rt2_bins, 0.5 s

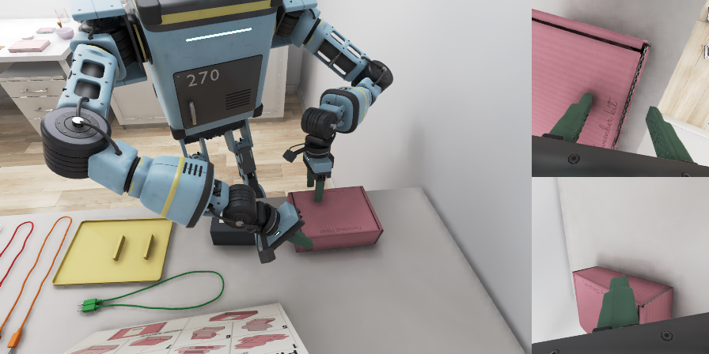R 580 12 103, 37 64 -67, -7 -70 -71, 0. L 436 136 81, 26 -9 -96, -91 31 -28, 66. Base. Camera 816 -231 693, -59 32 -74, 46 89 1

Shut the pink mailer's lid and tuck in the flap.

0 111 108 149 110 121 126 255 128 129 123 129 129 128 102 128 128 128
